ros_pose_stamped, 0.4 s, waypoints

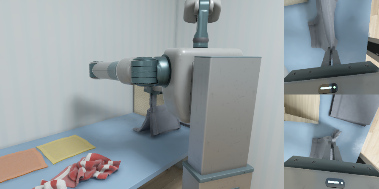R 556 -125 183, 0 0 -100, -89 -46 0, 8. L 471 47 183, 0 0 -100, -89 -45 -1, 7. Base. Camera -688 493 563, 93 -30 -22, -30 -95 1
right_pose: {position: {x: 0.5565, y: -0.1253, z: 0.1828}, orientation: {x: 0.854, y: -0.520, z: -0.002, w: 0.000}}
right_gripper: {position: 0.0081}
left_pose: {position: {x: 0.4710, y: 0.0469, z: 0.1833}, orientation: {x: -0.853, y: 0.522, z: 0.000, w: 0.003}}
left_gripper: {position: 0.0070}
base: {forward: 0.0000, left: 0.0000, turn_left: 0.000}

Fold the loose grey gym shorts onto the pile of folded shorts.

right_pose: {position: {x: 0.5565, y: -0.1253, z: 0.2328}, orientation: {x: 0.852, y: -0.524, z: 0.001, w: -0.001}}
left_pose: {position: {x: 0.4710, y: 0.0469, z: 0.2333}, orientation: {x: -0.853, y: 0.521, z: -0.001, w: 0.001}}
left_gripper: {position: 0.0044}
base: {forward: -0.0004, left: 0.0005, turn_left: 0.000}
